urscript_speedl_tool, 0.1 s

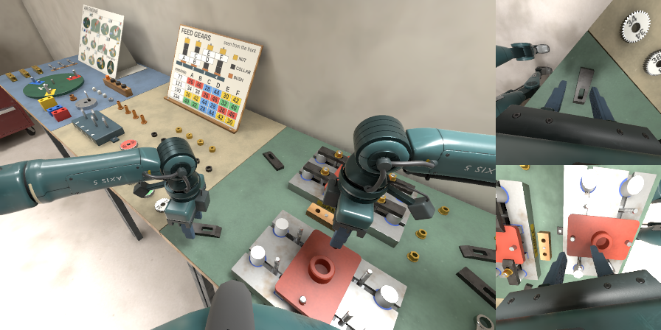R 173 409 251, 0 100 0, -35 0 -94, 45. L -129 499 321, 0 100 -1, 16 1 99, 45. Base. Camera 1407, 0 69 72, 100 0 0

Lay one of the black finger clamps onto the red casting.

speedl(in_tool([0.216, -0.086, 0.053, -0.03, -0.07, -0.04]), a=5) # right
rq_move(150) # right
speedl(in_tool([-0.020, 0.013, 0.007, -0.04, 0.02, -0.04]), a=5) # left
rq_move(152) # left
set_base([0.000, 0.000, 0.00])
